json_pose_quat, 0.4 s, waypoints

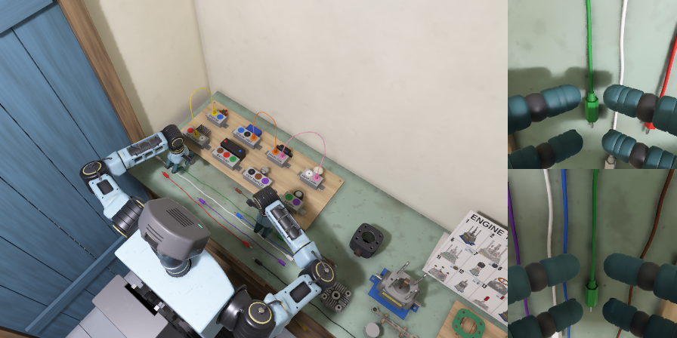R 419 -15 43, 1 -7 -100, 100 7 0, 13, tips 19 -15 109, 19 15 109, -19 15 109, -19 -15 109. L 407 451 43, 0 7 -100, -100 0 0, 13, tips 19 14 109, 19 -15 109, -19 -14 109, -19 15 109. Base. Camera -43 -369 1408, 39 35 -85, 63 -77 -3
{"right": {"position": [0.419, -0.015, 0.043], "rotation": [0.028, 0.681, 0.731, -0.025], "gripper": 0.013, "thumb": [0.019, -0.015, 0.109], "index": [0.019, 0.015, 0.109], "middle": [-0.019, 0.015, 0.109], "ring": [-0.019, -0.015, 0.109]}, "left": {"position": [0.407, 0.451, 0.043], "rotation": [0.024, -0.707, 0.706, 0.025], "gripper": 0.013, "thumb": [0.019, 0.014, 0.109], "index": [0.019, -0.015, 0.109], "middle": [-0.019, -0.014, 0.109], "ring": [-0.019, 0.015, 0.109]}, "base": [0.000, 0.000, 0.000]}

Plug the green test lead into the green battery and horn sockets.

{"right": {"position": [0.420, -0.024, -0.008], "rotation": [0.024, 0.697, 0.716, -0.025], "gripper": 0.014}, "left": {"position": [0.409, 0.435, -0.008], "rotation": [0.022, -0.717, 0.696, 0.025], "thumb": [0.019, 0.015, 0.109]}}
